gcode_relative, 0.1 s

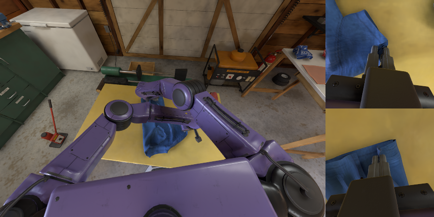R 617 -29 27, 31 -35 -88, -12 -94 33, 2. L 354 -195 16, 13 0 -99, 1 -100 0, 10. Base. Head -8 58. Camera 118 -9 683, 53 -7 -85, -14 -99 0

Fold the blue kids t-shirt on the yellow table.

T1 G91 G1 X0.0 Y0.0 Z0.0 A0.0 B0.0 C0.0 S4.6
T2 G91 G1 X0.0 Y0.0 Z0.0 A0.0 B0.0 C0.0 S5.5
